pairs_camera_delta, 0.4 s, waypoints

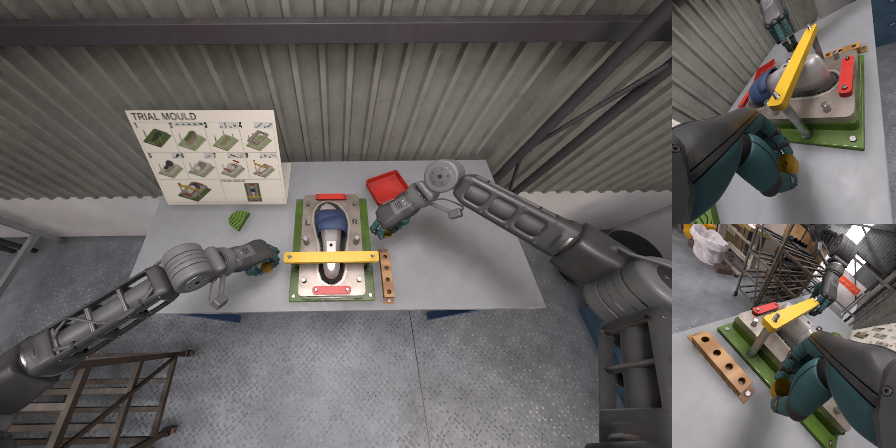R 149 23 652, 1 46 89, -95 28 -14, 22, tips 15 27 124, 24 63 125, 6 65 125, -10 43 56. L -195 120 631, 0 46 89, -74 60 -31, 23, tips 15 -27 124, 24 -64 125, 7 -65 125, -10 -43 56. Base. Head 0 63. Camera 673, 0 -45 -89

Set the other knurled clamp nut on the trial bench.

R: position x=+21 y=-3 z=+71 rotation rx=+0.3 ry=+5.3 rz=+10.5 grip=-14 thumb thumb_x=+2 thumb_y=+27 thumb_z=-10 index index_x=-2 index_y=-14 index_z=-5 middle middle_x=+0 middle_y=-15 middle_z=-6 ring ring_x=+0 ring_y=+0 ring_z=+0 | L: position x=-8 y=+22 z=+42 rotation rx=+0.1 ry=+0.1 rz=+0.2 grip=-15 thumb thumb_x=+2 thumb_y=-28 thumb_z=-10 index index_x=-3 index_y=+15 index_z=-5 middle middle_x=-1 middle_y=+13 middle_z=-6 ring ring_x=+0 ring_y=+1 ring_z=+1 | base forward=+0 left=+0 turn_left=+0.0 | head pan=-0.1 tilt=+0.0
